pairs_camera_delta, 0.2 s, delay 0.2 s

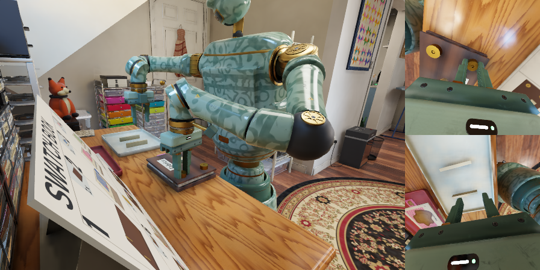R -262 -65 862, -2 95 31, 79 -17 59, 44. L -57 103 564, -3 95 30, -65 21 -73, 22. Base. Camera 317, 2 -95 -31

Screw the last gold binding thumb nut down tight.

R: position x=+0 y=+0 z=+0 | L: position x=+0 y=+2 z=-1 grip=+15 | base forward=+0 left=+0 turn_left=+0.0
